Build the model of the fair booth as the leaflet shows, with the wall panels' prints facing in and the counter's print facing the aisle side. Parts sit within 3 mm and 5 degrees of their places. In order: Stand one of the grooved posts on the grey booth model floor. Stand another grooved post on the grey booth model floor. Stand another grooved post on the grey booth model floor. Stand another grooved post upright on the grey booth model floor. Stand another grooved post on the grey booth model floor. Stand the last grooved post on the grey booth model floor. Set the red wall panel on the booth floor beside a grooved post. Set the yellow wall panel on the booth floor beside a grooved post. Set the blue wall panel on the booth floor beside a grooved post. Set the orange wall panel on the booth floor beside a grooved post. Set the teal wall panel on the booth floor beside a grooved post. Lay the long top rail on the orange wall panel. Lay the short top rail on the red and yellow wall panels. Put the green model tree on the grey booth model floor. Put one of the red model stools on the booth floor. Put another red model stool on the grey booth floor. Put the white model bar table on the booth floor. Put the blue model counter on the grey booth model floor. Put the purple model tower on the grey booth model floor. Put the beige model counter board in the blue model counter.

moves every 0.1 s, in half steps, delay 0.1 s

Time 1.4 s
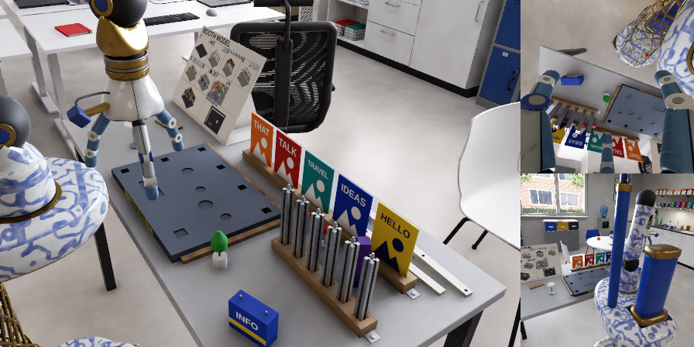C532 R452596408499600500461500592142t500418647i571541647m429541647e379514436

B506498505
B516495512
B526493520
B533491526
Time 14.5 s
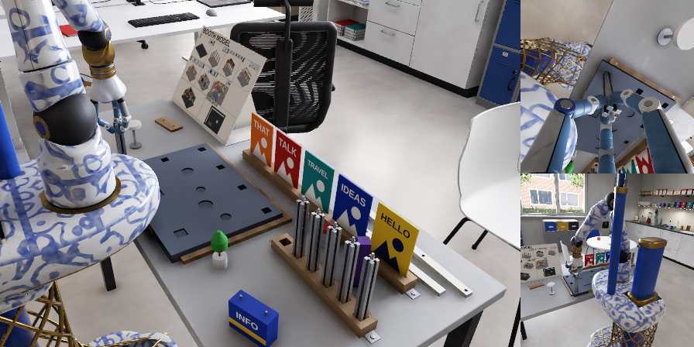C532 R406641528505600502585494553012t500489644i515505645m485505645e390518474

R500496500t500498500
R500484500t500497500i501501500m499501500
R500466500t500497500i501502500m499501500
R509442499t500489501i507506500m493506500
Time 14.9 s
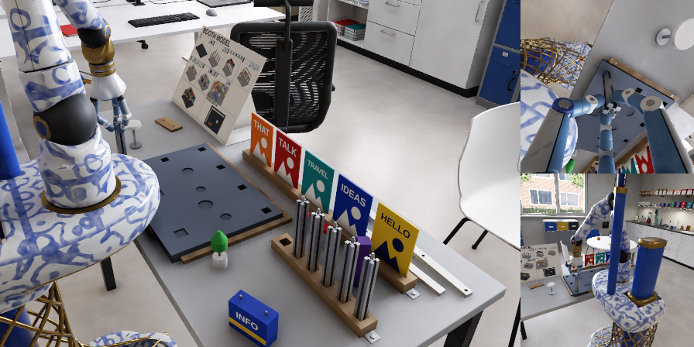C532 R406639528505600502585494553017t500487644i517506646m483507646e391518473

R524430499t500487502i509508500m491508500
R558450500t500488502i507506501m493506501
R588480502
R600494504497500501500t500496501m499501501e482504523
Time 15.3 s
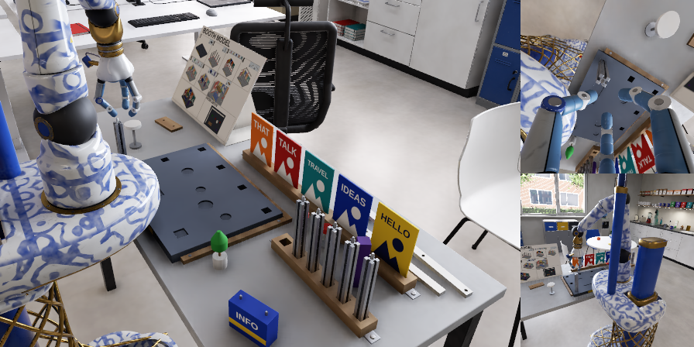C532 R416628528505600502585495553039t500474646i525513646m475513646e405514464

R605498502m500501500e469508539
R606500500
R603500497
R602500488
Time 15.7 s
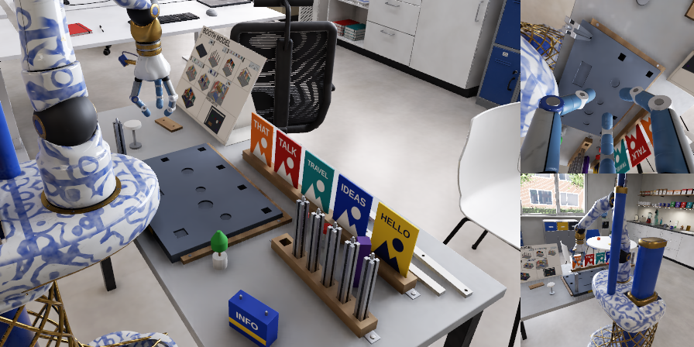C532 R438627528503600501585497553042t500471647i525514647m475514646e401516471

R599500476
R597500464500500500500
R594500456
R590500450
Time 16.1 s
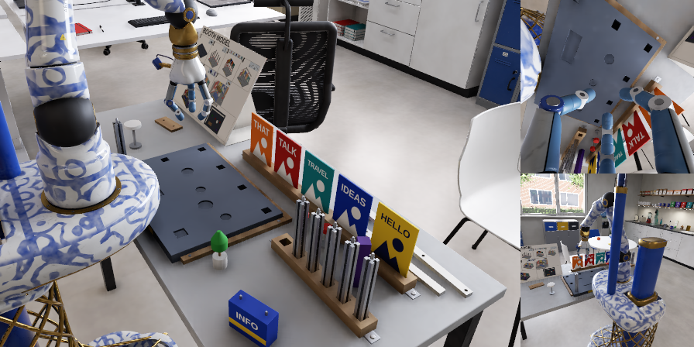C532 R460627522502600501585497553042t500471647i525514647m475514646e405518479

R588500445e531510526
R586500443498500499500
R583500441
R580500438
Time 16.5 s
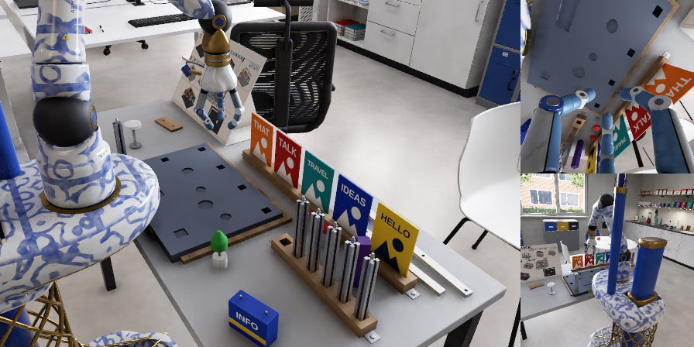C532 R479627510502600501584498553042t500471647i525514647m475514646e413520485

R576500432
R570500425498500499500
R567500422e549514507
R563500422e550516505
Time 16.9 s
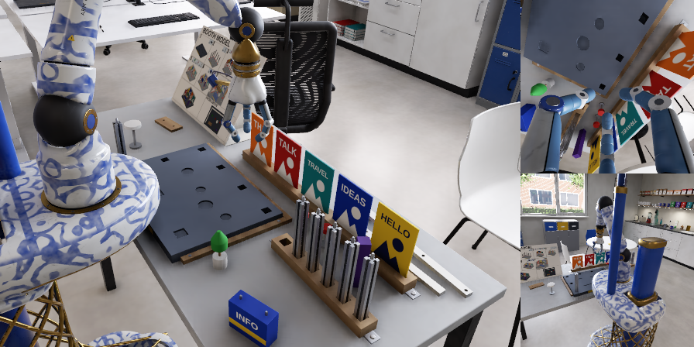C532 R495627494501600501584499554042t500471647i525514647m475514646e424522487

R560500419e553516498
R558502416500502500500
R555502414
R554500412498500499500
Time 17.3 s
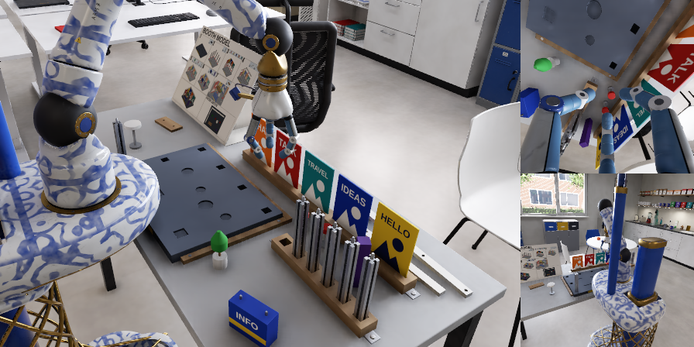C532 R508627476501600501585499553042t500471647i525514647m475514646e436526487

R549500408
R544502408497500501500
R540504413e553524481
R532504427e544522483
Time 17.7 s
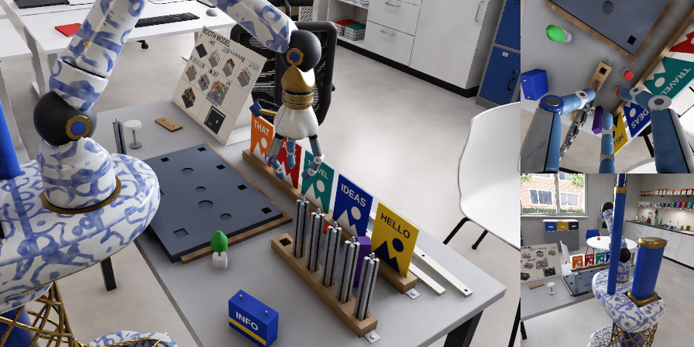C532 R519627455499600500585501553042t500471647i525514647m475514646e449530482

R524504443
R514506467
R506508485
R502504494
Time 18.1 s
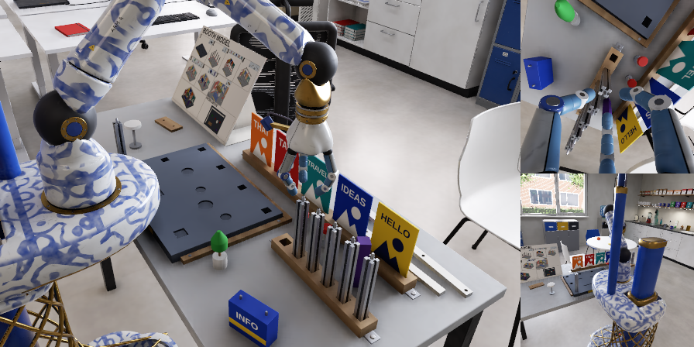C532 R523629445499600500585501553042t500471647i525514647m475514646e456534478

hold
hold
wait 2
R500512500t500505500i496498500m504498500
R500524500
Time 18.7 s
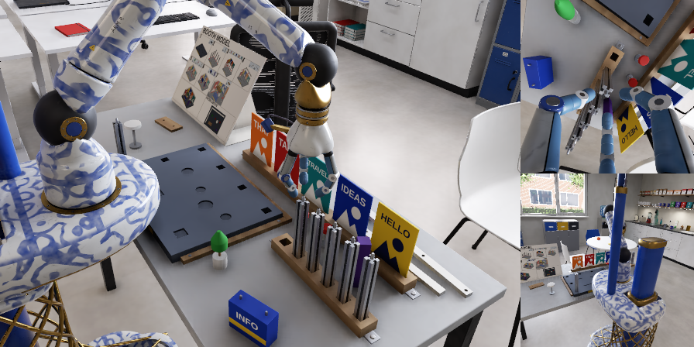C532 R523629445500600500585500553042t500471647i525514647m475514646e457534478

R500530500t500505500i495498500m504498500
R500534500t500505500i496498500m504498500
R500534500t500505500i496498500m504498500
R498530499t500505500i496498500m504498500
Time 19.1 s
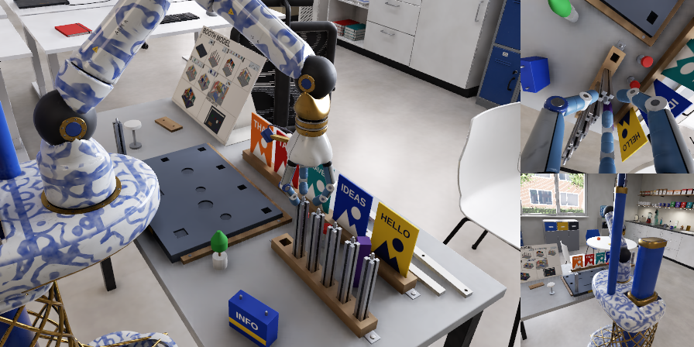C532 R524636445500600499585501553031t500477647i521512647m479512646e459536478

R500520500t500505500i496498500m504497500
R500512500t500505500i496498500m504497500
Rt500505500i495497500m504497500
Rt500504498i493496497m506497497
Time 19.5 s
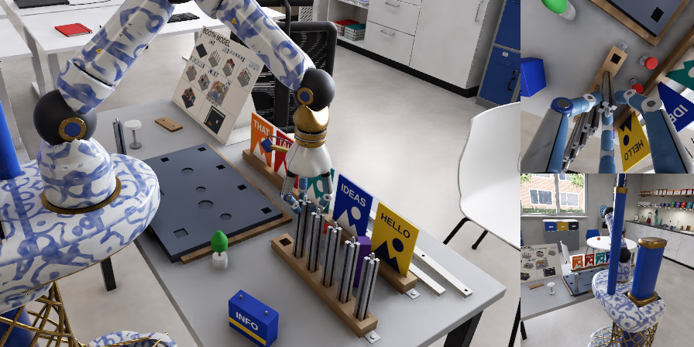C532 R524641444500600500585501553021t500483647i517510647m483509647e461538478

Rt500512493i482490489m518491489
Rt500520487i472485480m528485480
Rt500521487i471485478m529485479
Ri471487480
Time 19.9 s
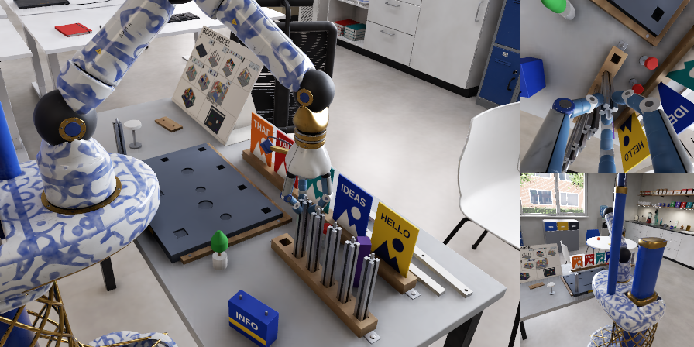C532 R524641444500600500585500553015t500487645i515507646m485507645e461538478

Rt500514492m528489481
Ri471490481
R500488500m529490480
R500472500
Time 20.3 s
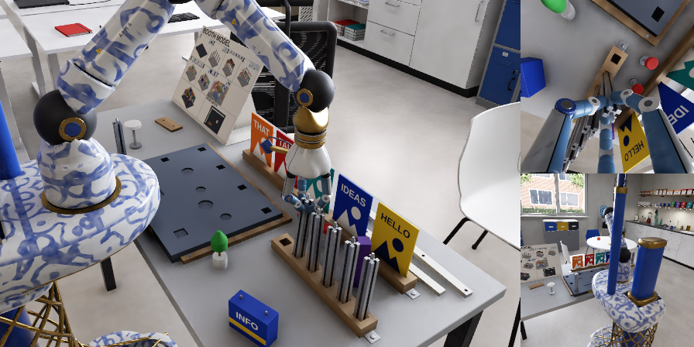C532 R524641444500600500585500553010t500491643i514505645m486505645e461538478

R497452503
R492434508e470476505
R478438528t500513492i470491480m529490480
R453466556497500501500
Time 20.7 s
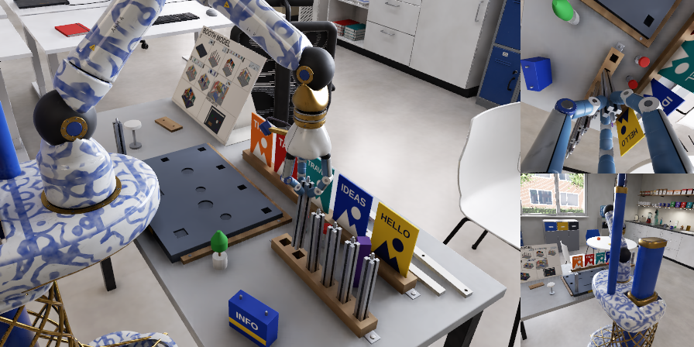C532 R522629446500600500585500553010t500491643i514505645m486506645e457534478

R435488573t500512493m529491481
R429496579497500501500
R429500579e427472515
R428500581e428478511
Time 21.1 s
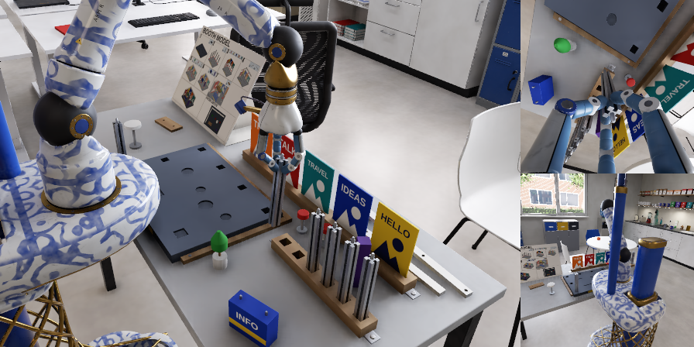C532 R508627462501600498585501553010t500491643i514506645m486506645e441526482

R428500581497500501500t500511494i470492480m530492480
R428500581
R429500579
R431500578499500502500
